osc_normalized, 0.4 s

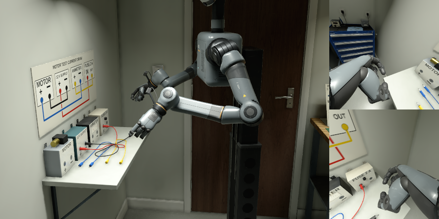R 473 -295 1113, 55 33 -76, 37 -92 -14, 11, tips 18 27 108, 26 65 109, 6 44 75, -13 40 67. L 473 303 1118, 56 -33 -76, -35 -93 13, 12, tips 17 -27 107, 26 -66 109, 6 -43 75, -13 -40 67. Base. Camera 450 1703 1611, -8 -96 -27, -100 8 -1

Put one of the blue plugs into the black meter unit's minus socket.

[0.000, 0.000, 0.000, 0.000, 0.000, 0.000, 0.77, 0.000, 0.000, 0.000, 0.000, 0.000, 0.000, 0.000, 0.000, 0.000, 0.000, 0.000, 0.000, 0.000, 0.000, 0.000, 0.000, 0.000, 0.000, 0.76, 0.000, 0.000, 0.000, 0.000, 0.000, 0.000, 0.000, 0.000, 0.000, 0.000, 0.000, 0.000, 0.004, 0.000, 0.393]
